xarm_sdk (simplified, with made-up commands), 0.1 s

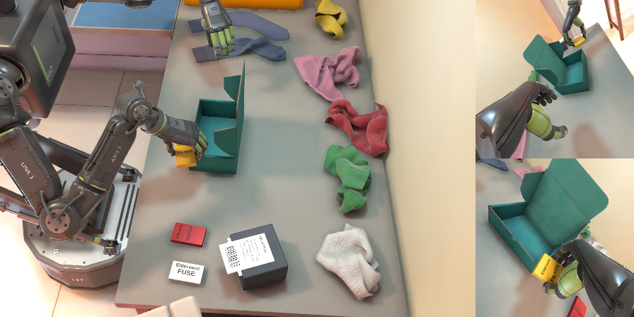R 457 -166 874, 0 -1 -100, 96 28 0, 47, tips 15 14 124, 21 76 125, 4 75 125, -13 74 122, -28 72 110. L 503 199 912, 8 -15 -99, -42 89 -17, 60, tips 15 -9 125, 21 -85 125, 4 -85 126, -13 -84 122, -27 -87 110. Base. Camera 639 -933 1853, -3 61 -79, 100 6 0
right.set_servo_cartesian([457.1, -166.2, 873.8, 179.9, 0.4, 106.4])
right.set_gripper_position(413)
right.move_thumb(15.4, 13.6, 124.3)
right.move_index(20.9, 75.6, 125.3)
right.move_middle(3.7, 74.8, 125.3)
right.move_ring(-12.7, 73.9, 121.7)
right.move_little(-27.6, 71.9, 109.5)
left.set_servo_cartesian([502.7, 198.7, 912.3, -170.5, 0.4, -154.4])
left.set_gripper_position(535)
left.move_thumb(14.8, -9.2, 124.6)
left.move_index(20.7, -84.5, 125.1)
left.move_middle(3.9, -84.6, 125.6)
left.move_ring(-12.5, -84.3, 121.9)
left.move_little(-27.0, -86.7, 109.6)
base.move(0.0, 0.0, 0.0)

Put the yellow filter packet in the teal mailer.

right.set_servo_cartesian([458.3, -133.3, 873.4, 180.0, 0.4, 98.4])
right.set_gripper_position(284)
right.move_thumb(15.6, 25.6, 122.6)
right.move_index(20.8, 69.5, 124.4)
right.move_middle(3.8, 71.1, 124.7)
right.move_ring(-12.6, 72.0, 121.7)
right.move_little(-27.5, 71.7, 109.5)
left.set_servo_cartesian([502.8, 198.9, 912.3, -170.4, 0.4, -154.4])
left.set_gripper_position(536)
left.move_thumb(14.9, -8.9, 124.6)
left.move_index(20.7, -84.1, 125.6)
left.move_middle(4.0, -83.8, 125.0)
left.move_ring(-12.5, -84.4, 121.9)
